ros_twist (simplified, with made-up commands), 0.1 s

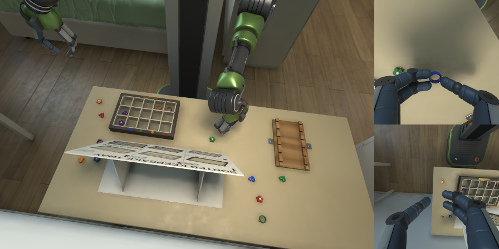R 323 -380 254, 0 0 -100, -13 99 0, 22, tips 0 -20 146, 12 19 146, -12 19 146. L 400 196 22, 0 1 -100, -64 77 1, 14, tips 0 15 129, 12 -17 131, -12 -16 131. Base. Camera 797 56 730, -48 -3 -88, -11 99 3

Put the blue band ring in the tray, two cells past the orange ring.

right_twist: {linear: {x: 0.000, y: 0.000, z: 0.000}, angular: {x: 0.00, y: 0.00, z: 0.00}}
right_gripper: {position: 0.022}
right_thumb: {thumb_x: 0.000, thumb_y: 0.000, thumb_z: 0.000}
right_index: {index_x: 0.000, index_y: 0.000, index_z: 0.000}
right_middle: {middle_x: 0.000, middle_y: 0.000, middle_z: 0.000}
left_twist: {linear: {x: -0.018, y: -0.150, z: 0.002}, angular: {x: 0.04, y: -0.01, z: -1.65}}
left_gripper: {position: 0.000}
left_thumb: {thumb_x: 0.000, thumb_y: 0.000, thumb_z: 0.000}
left_index: {index_x: 0.000, index_y: 0.000, index_z: 0.000}
left_middle: {middle_x: 0.000, middle_y: 0.000, middle_z: 0.000}
cmd_vel: {linear: {x: 0.000, y: 0.000}, angular: {z: 0.00}}
